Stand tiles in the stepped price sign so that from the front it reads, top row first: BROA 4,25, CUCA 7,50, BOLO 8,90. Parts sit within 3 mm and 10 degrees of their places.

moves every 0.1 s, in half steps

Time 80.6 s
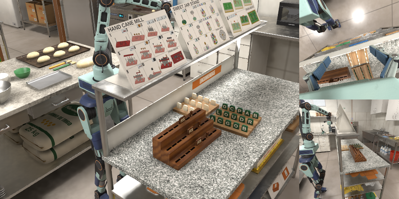C528 R518667726500600500568500573138e432580718

hold
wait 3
Re501500490
hold
hold
hold
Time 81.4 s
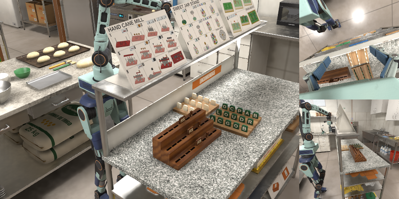C528 R518667726500600500568500573138e432580717

hold
hold
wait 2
B500498500
B500496500
B500494500
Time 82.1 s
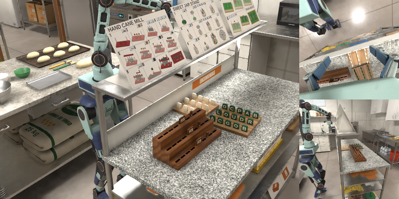C528 R517667726500600500568500573138e432580716

B499493500
B499491501
B499490501
B500488501
B500486500
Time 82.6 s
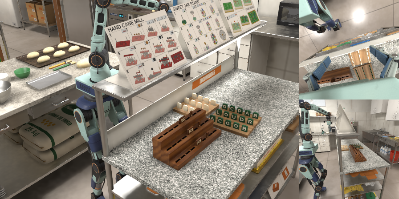C528 R513667722500600500568500573138e428580713

B499484500
B499483501
B499482501
B499480501
B499478501
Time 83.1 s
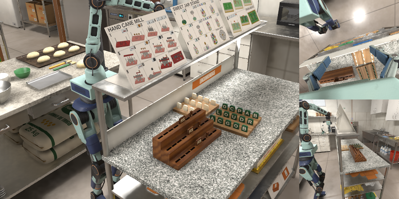C528 R506667715500600500568500573138e421580706

B499476501
B498475501
B498474501
B498473502
B499472502
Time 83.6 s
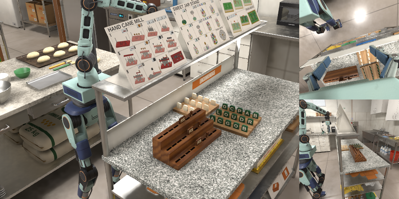C528 R496667706500600500567500574138e411580696

B499471501
B498469501
B498467501
B498467502
B498466502
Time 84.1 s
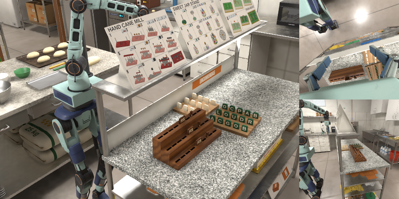C528 R483667694500600500567500574138e399580684

B498465502
B498464501
B498464501
B498462502
B498462502
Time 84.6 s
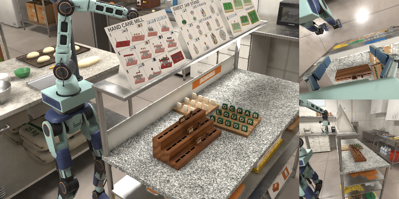C528 R469667681500600500567500575138e385580670

B498462502
B498461502
B498460502
B498460502
B498460502
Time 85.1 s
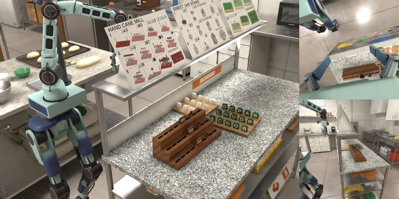C528 R454667666500600500566500575138e370580655

B498459502
B498459502
B498459502
B498459502
B497459502
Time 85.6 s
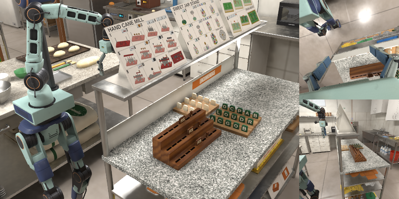C528 R438667650500600500565500576138e355580639

B497460502
B498460501
B498460501
B498460502
B498461502
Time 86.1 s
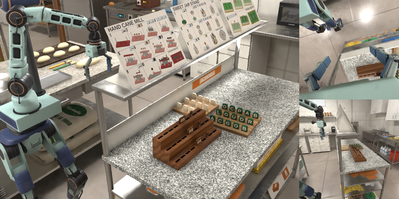C528 R423667635500600500565500576138e339580623

B498462502
B498462502
B498463502
B498463502
B498464502
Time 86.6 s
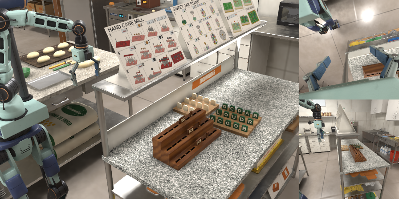C528 R409667621500600500564500577138e325580608

B498465501
B498465501
B498466501
B498468502
B498469502
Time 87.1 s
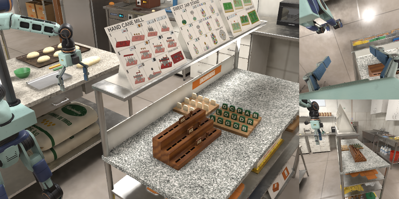C528 R396667608500600500564500577138e312580595

B499470502
B499471501
B499473501
B498474501
B498475501
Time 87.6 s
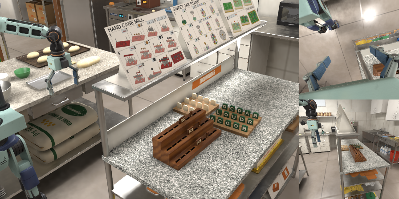C528 R386667597500600500564500577138e302580583

B499476501
B499478501
B499479501
B499481501
B499483501
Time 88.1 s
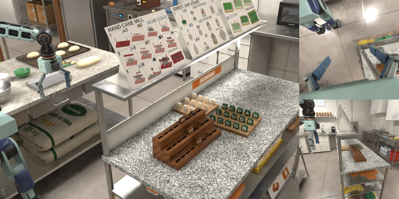C528 R378667589500600500563500577138e294580574

B499484501
B499485501
B499488500
B499490500
B500491501
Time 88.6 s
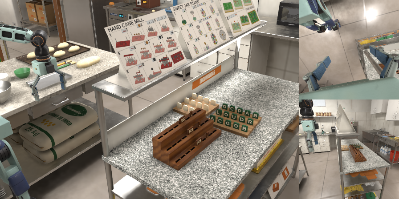C528 R374667584500600500563500578138e289580569

B500492501
B500494500
B500496500
B500497500
hold
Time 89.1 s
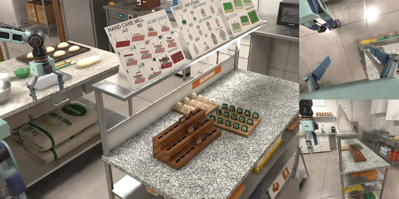C528 R372667582500600500563500578138e287580567

hold
hold
hold
hold
hold
B502499501
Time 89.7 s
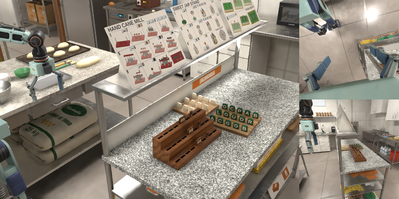C528 R372667582500600500563500578138e287580567

B505497503
B509495505
B512493506
B515491507
B518490509
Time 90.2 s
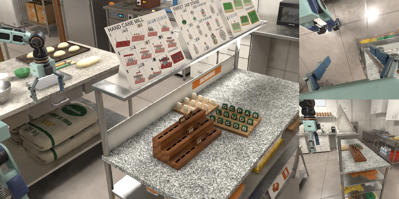C528 R374667579500600500562500579138e289580562

B521488511
B524486513
B527485514
B531483516
B534481517
